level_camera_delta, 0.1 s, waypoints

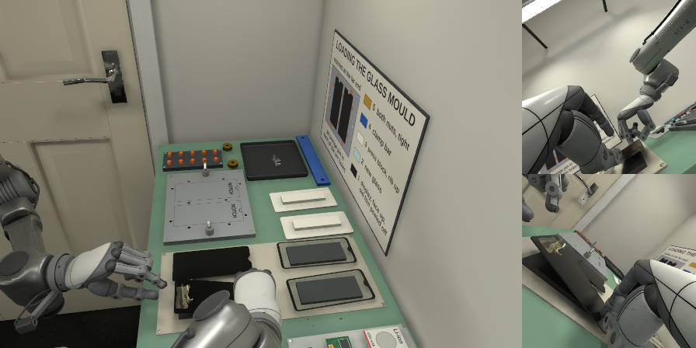R 3 603 438, 11 87 48, -10 -47 88, 0, tips 22 47 87, 19 54 135, 7 47 80, -11 44 72. L -170 558 432, 87 49 -1, -49 87 1, 10, tips 15 -31 134, 17 -68 135, 7 -47 80, -10 -44 71. Base. Camera 611, 1 58 81, 100 -2 0

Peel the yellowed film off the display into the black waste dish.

R495519500498499502501t500501500i502483493m500500500r500500500 L506511500499500495501t500500500i499498500m500499500r500500499 B500500500
